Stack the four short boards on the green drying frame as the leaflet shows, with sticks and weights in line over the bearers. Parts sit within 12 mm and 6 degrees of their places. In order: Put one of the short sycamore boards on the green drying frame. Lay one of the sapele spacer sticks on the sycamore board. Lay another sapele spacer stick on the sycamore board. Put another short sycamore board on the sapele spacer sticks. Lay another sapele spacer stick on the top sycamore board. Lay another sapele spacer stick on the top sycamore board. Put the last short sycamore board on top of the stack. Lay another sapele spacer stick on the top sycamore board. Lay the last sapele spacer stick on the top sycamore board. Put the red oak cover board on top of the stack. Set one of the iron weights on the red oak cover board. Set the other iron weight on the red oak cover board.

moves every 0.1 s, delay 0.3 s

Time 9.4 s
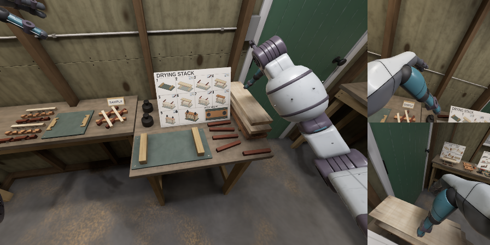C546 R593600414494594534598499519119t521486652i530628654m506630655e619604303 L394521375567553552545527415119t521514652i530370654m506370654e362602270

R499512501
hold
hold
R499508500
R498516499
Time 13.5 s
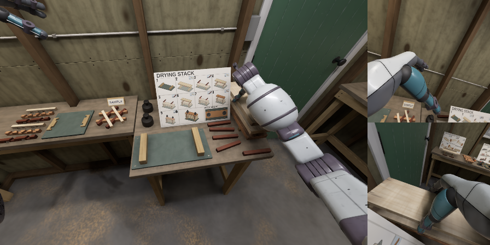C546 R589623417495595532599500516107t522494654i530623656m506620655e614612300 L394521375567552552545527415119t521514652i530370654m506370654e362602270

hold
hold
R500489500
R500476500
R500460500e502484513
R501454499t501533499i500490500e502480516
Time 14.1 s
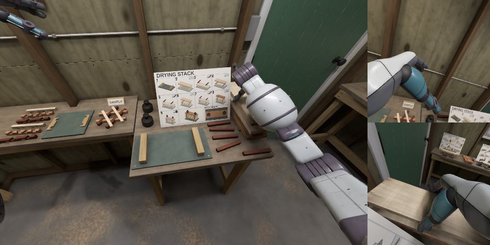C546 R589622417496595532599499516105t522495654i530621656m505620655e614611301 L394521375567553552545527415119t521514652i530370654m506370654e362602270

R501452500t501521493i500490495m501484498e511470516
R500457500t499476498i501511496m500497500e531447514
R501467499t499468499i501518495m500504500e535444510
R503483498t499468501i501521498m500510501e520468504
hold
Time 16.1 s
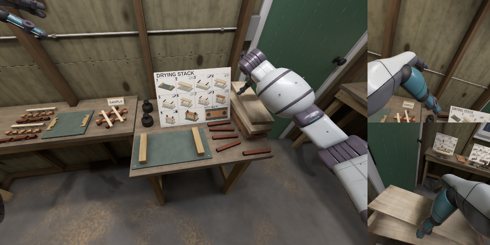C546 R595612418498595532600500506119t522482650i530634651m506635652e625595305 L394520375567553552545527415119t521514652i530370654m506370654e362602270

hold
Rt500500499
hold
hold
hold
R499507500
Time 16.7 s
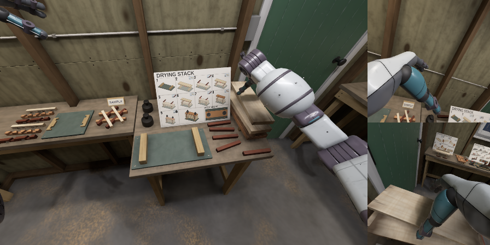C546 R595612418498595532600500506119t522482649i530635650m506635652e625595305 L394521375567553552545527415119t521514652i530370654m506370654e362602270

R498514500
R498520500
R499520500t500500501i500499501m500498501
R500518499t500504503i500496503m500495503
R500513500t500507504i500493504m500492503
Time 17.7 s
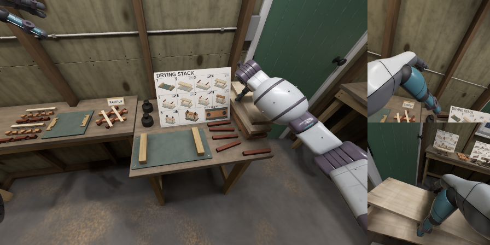C546 R595623418498595532600500506115t522490653i530624655m506625654e624599303 L394520375567553552545527415119t521514652i530370654m506370654e362602270

Rt500527503i499492502m500495500
R500498500t501543502i499478504m500491500
R501488500t501542501i499477504m500485500e504493502
R501475500t501541499i499476503m500482499e504488505
R501460500e503484509
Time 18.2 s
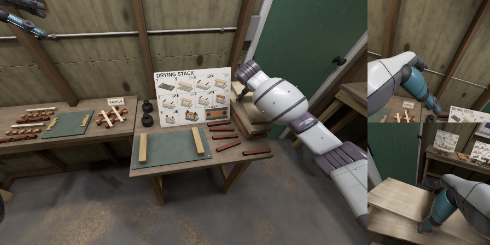C546 R594623418498595532600500507106t522496654i530622656m506621655e624599303 L394521375567552552545527415119t521514652i530370654m506370654e362602270

R500450499m501482499e501482511
R499448498e502480512
R499449499e512462512
R498451498500498500500e522445509
R498445495500497500500e525436506
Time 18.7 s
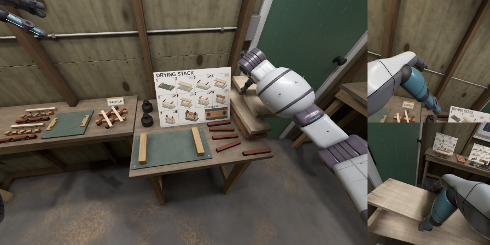C546 R595606418498595532600500506104t521497654i529622656m505621654e625591307 L394520375567553552545527415119t521514652i530370654m506370654e362601270

R492447487500493501500e523445500
R484452479500489501500e520458495
R474460472500485500500e519465491
R468469468499482500500e520466488
R463481465499481501500e517477487
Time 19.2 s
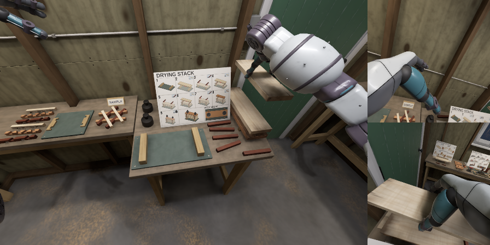C546 R592580415496595532599500514104t521497653i529622656m505621654e636564309 L394521375567553552545527415119t521514652i530370654m506370654e362602270

R460490464499481501500e512491489
R458498465499480501500e507500492
R457503467499480501500e505503494
R456508469499480501500e502505496
R455513471499481500500e500507499
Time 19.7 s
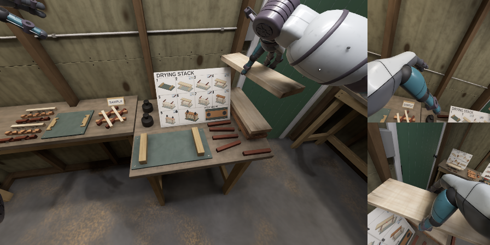C546 R573569397487595529590499544104t521497653i529622656m505621654e643555304 L394520375567552552545527415119t521514652i530370654m506370654e362602270

R455517473500481500500e498508500
R455519475500480501500e498510500
R455521477499480501500e496511502
R455524478499480501500e494513504
R455525480500480501500e492514505
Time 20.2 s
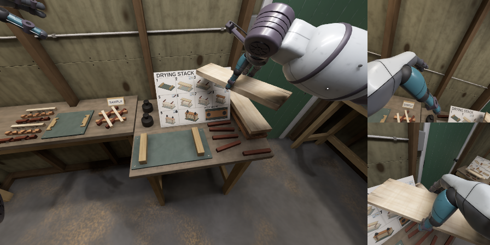C546 R550576381478595523569499573104t521497653i529622656m505621654e643559303 L394521375567553552545527415119t521514652i530370654m506370654e362602270

R456527481500481501500e491516505
R456526482500481501500e489516506
R456528482500480500500e486523506
R456530483500480500500
R456531485500481501500
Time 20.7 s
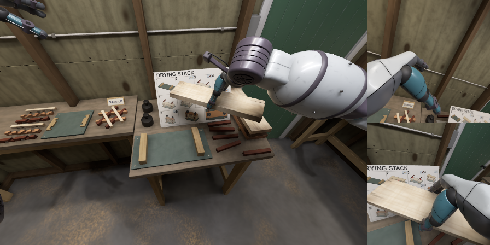C546 R526589370471595513539499592104t521497653i529622656m505621654e639566306 L394520375567553552545527415119t521514652i530370654m506370654e362601270

R457531486500481501500
R458532485500481501500e485519506
R459533485500483501500e483519507
R460534485500486501500e480521506
R464534486500489501500e480523505
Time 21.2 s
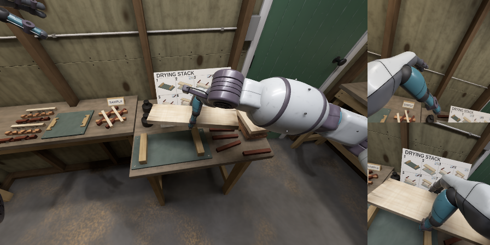C546 R503606361469595502505499600104t521497653i529622656m505621654e630578310 L394521375567553552545527415119t521514652i530370654m506370654e362602270

R471533489500493501500e482522503
R480529492e487519501
R489519495e492512499
R496510498
hold
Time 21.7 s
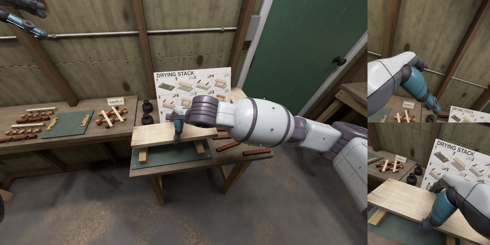C546 R485624353469595495484500599104t521497653i530622656m505621654e620589313 L394521375567553552545526415119t521514652i530370654m506370654e362602270

hold
hold
R500500499
R500505497500499502500
R500510496500499503500
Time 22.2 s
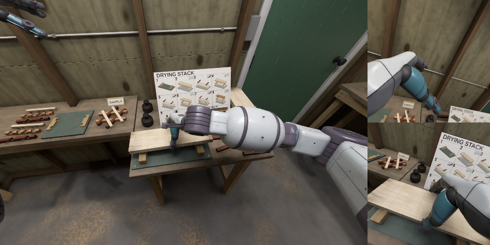C546 R483628353469595495484500599104t521497653i529622656m505621654e619591312 L394520375567553552545527415119t521514652i530370654m506370654e362602270

R501511497499500503500
R500509498
R500507499500500501500
R499504500
R500502500
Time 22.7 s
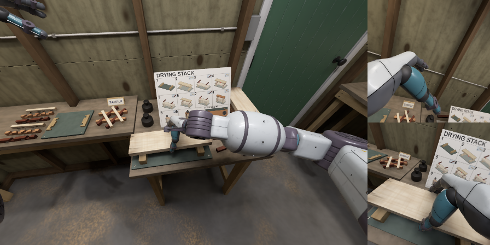C546 R483632351465594494484500599104t521497653i529622656m505621654e621594309 L394520375567553552545527415119t521514652i530370654m506370654e362602270

hold
hold
R500503500t501530501i500482503m501487500
R500502500t500510501i500494501m500496500
Rt499500500i500501500m500501500
Rt500499500
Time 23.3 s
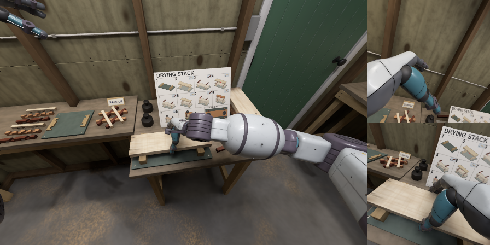C546 R483634351465593495484500599105t521496653i530622656m505621654e621595309 L394521375567553552545527415119t521514652i530370654m506370654e362602270

Rm500501500
Rt500500501i500499500m500501500
Rt500499500i500501499m500503500
Rt500498500i500503499m500503500
hold
hold
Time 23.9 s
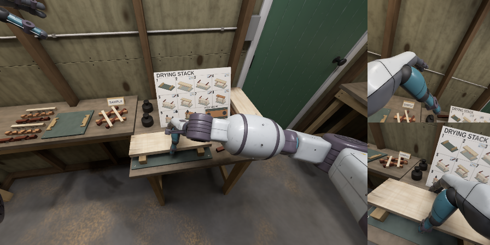C546 R483634351465593495484500599111t521493653i530624655m505624654e621595308 L394521375567553552545527415119t521514652i530370654m506370654e362602270

R500489500i500499500
R502477501t500502500i500497500m501498500e502487507
R514472503500500498500t500506500i500494500m501494500e511478505
R529475506501500495500t500509500i500492500m500491500e520474498
R543482509501500491500t500510500i500491500m500490500e525473493
R550489510502500487500t500510500i500490500m500489500e526473491
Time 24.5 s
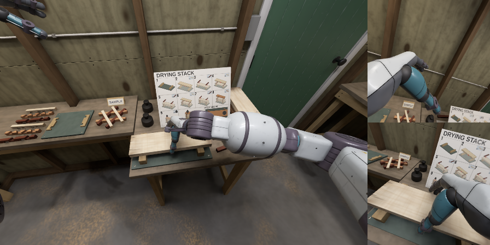C546 R484628351465594495484499599112t521493653i530625654m506625654e623590310 L394520375567552552545527415119t521514652i530370654m506370654e362602270

R552495511502500485500t500511500i500490500m500489500e524474490
R551496511502500484500t500511500i500490500m500489500e522476490
R551499511502500484500t500511500i500490500m500489500e521479488
R551503511502500484500t500510500i500489500m500489500e520483487
R551506512502500484500t500510500i500489500m500489500e518485487
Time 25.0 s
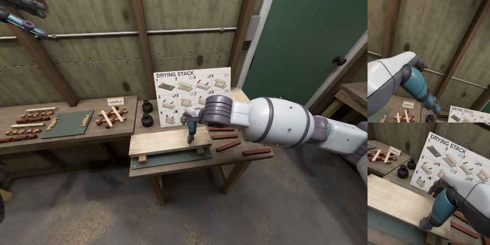C546 R508622357485599498484499599079t521509653i530609654m506608654e636577305 L394521375567552552545527415119t521514652i530370654m506370654e362602270

R551510512502500484500t500509500i500489500m500490500e516487487
R549514513502500484500t500509500i500489500m500490500e514490487
R546519512501500485500t500509500i500494500m500495500
R539521510501500489500t500502500i500495500m500495500
R531521508501500494500t500503500i500496500m500497500
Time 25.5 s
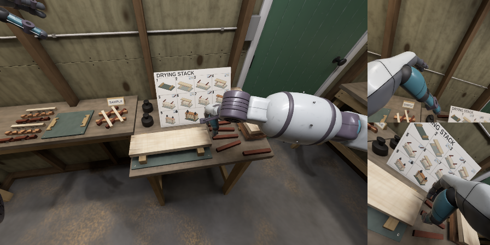C546 R537625363513599503483499599047t521524653i530592655m506591654e645569297 L394520375567552552545527415119t521514652i530370654m506370654e362602270

R519517505501500497500i500498500m500499500
R510512502t501513497i500493498m500497499
R503506501t500502500i500499500m500499500
R500502500t500505499i500497500m500498500
Rt500495501i500503501m500501501
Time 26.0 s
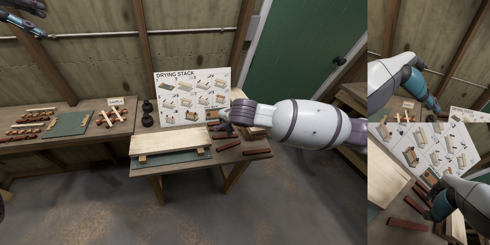C546 R554635368527596504483500599033t521531653i530584654m506585654e649569292 L394520375567552552545527415119t521514652i530370654m506370654e362602270

hold
R500500500
hold
R500501500
R498507499
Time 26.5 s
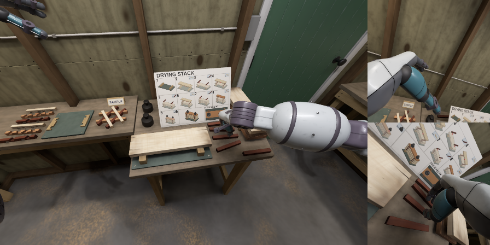C546 R554636368527596504483500599030t522533653i530583654m506584655e650569292 L394521375567553552545527415119t521514652i530370654m506370654e362602270

R497513499500500501500
R498517499
R499517499e498504500
R500515499e498503501
R500510500e499503500
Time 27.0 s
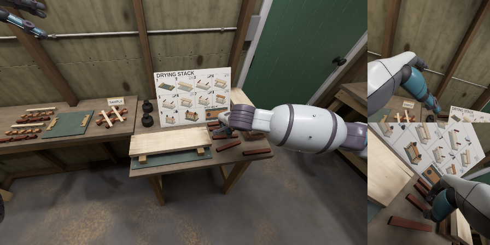C546 R553641368526596504483500599031t522532653i530584654m506584655e649571291 L394521375567553552545527415119t521514652i530370654m506370654e362602270

R500507500e499503500
hold
hold
Rt500502500i500499500m500498500
Rt500505500i500495500m500495500
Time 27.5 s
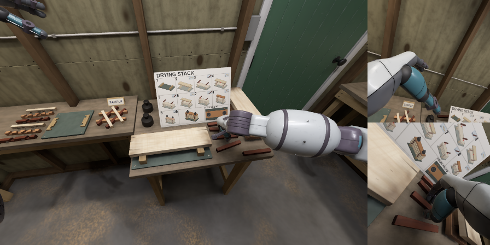C546 R553645367526596504483500599031t522532653i530584654m506584655e648573292 L394521375567553552545527415119t521514652i530370654m506370654e362602270

Rm500495500
Rt500504500i500495500m500495500
Rt500503500i500495500m500495500
Rt500503500i500495500m500494500
Rt499503500i500495500m500494500
Rt499499500i500499500m500494500
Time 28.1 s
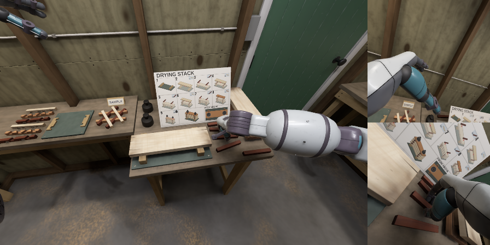C546 R553646367526596504483500599020t522537653i530578655m506578655e648573292 L394521375567553552545527415119t521514652i530370654m506370654e362602270

Rt500502499i500498499m500499499
Rt501508498i500496498m500499498
Rt501513497i500493498m500499498
Rm500497499
Ri500493498m500496499
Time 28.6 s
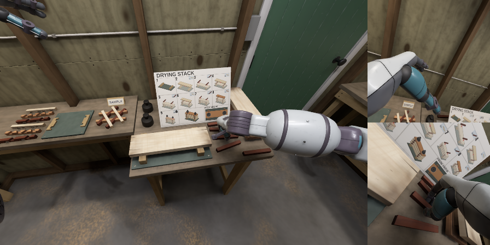C546 R553645367526596504483500599016t522538653i530574654m506573655e648573292 L394521375567553552545527415119t521514652i530370654m506370654e362602270

hold
hold
R500489500m500496498
R500478499500498500500
R500471499500492500500
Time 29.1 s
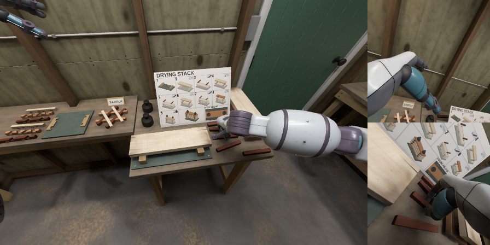C546 R553645367526596504483500599014t522540653i530574654m506573655e648573292 L394521375567553552545527415119t521514652i530370654m506370654e362602270

R499473498500486500500
R498476497500483500500
R498479497500482500500
R497482496500481500500e511482488
R494483496500481501500e509483490
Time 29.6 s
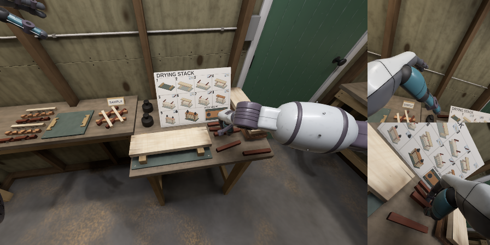C546 R553633367525596509466500594013t522540653i530574654m506573654e653566288 L394521375567552552545527415119t521514652i530370654m506370654e362602270

R492484496499481501500
R489486495499481500500
R487488496500481500500
R485491496499481501500
R484494495499482501500
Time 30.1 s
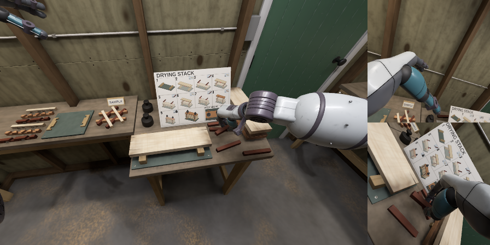C546 R549624365521596518436500577013t522540653i530574654m506573654e657559284 L394520375567552552545527415119t521514652i530370654m506370654e362602270

R483496495500482500500
R482497496500481500500
R482498496499481500500
R482499496499481501500e495496509
R482500496499481501500e495496510
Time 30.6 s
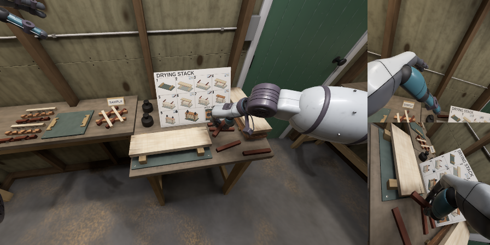C546 R540620363514596524414500551013t522540653i530574654m506573654e656557285 L394520375567553552545527415119t521514652i530370654m506370654e362602270

R483500497500481500500
R482502496499481500500
R482501496499482500500
R482502496500482500500
R483503496500482500500
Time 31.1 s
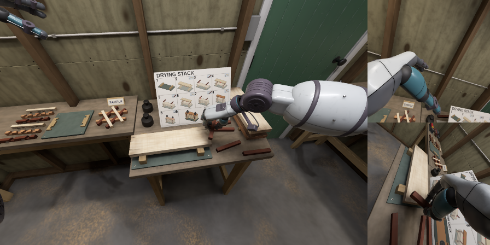C546 R530620360505596527402500518013t522540653i530574654m506573654e653557291 L394520375567553552545527415119t521514652i530370654m506370654e362602270

R483503496499482500500
R482504495499485500500
R482505495500488500500e488503515
R486506496500493500500t502511497
R491505498
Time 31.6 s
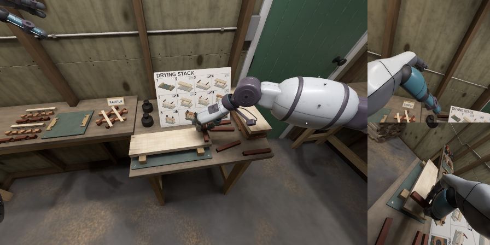C546 R520622358497596527401500486013t522540653i530574654m506573654e647559298 L394520375567553552545527415119t521514652i530370654m506370654e362602270

R497504499
hold
hold
L500500500
R500500500500499500500
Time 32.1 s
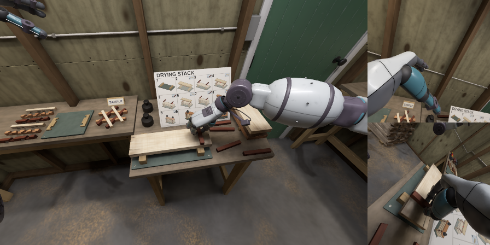C546 R516624357495596527402500480013t522540653i530574654m506573654e644560301 L394520375567553552545527415119t521514652i530370654m506370654e362601270

hold
hold
R498506498499499500500
R497511497499498500500
R497512498499498500500
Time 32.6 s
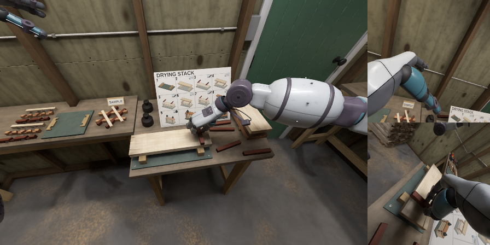C546 R516624357495596527402500479013t522540653i530574654m506573654e645560301 L394520375567552552545527415119t521514652i530370654m506370654e362601270

R499508499
R500504500
hold
hold
hold
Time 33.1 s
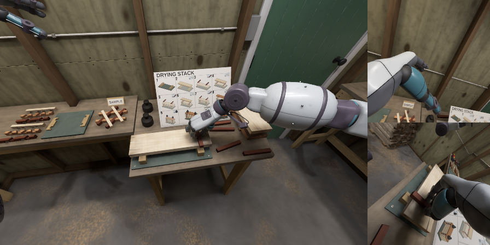C546 R515628356494597525403500477013t522540653i530574654m506573654e644562302 L394520375567553552545527415119t521514652i530370654m506370654e362601270

R500500500t501508498i499494498m500498499
Rt500503500i500498500m500499500
Rt500499500i500501500m500501500
hold
R500500500i500501500m500501500
Rt500499500i500501500m500501500
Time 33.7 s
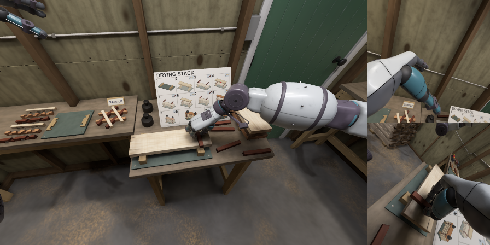C546 R515628356494597525403500477016t522538653i530575655m505574654e644562302 L394520375567552552545527415119t521514652i530370654m506370654e362601270

Rt500497500i500503500m500503500
Rt500495500i500505500m500507500
Rt500496500
Rt500499500i500503500
R500497500i500502500
R500488500t500498500i500504500m500503500
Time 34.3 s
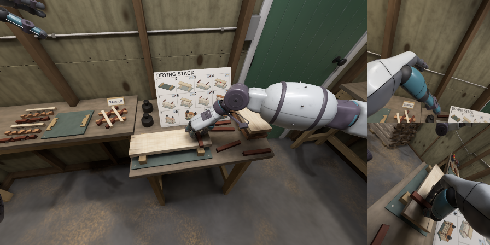C546 R515628356494597525403500477025t522534653i530579655m505579654e644562302 L394520375567553552545527415119t521514652i530370654m506370654e362601270

R502480502500498500500t500499500i500502500m500502500
R511477508500491500500t500499500
R520480514500484500500
R525488517500478500500e498494503
R525497518499475500500e494498507
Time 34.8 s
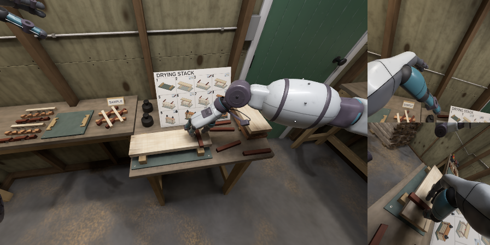C546 R516622356493597525403500474030t522533653i530583655m505583654e644560302 L394520375567552552545527415119t521514652i530370654m506370654e362601270

R524503518499474500500e491503510
R523507517500474500500e489504512
R523509516500475499500
R523510516500475499500
R523513515500474499500
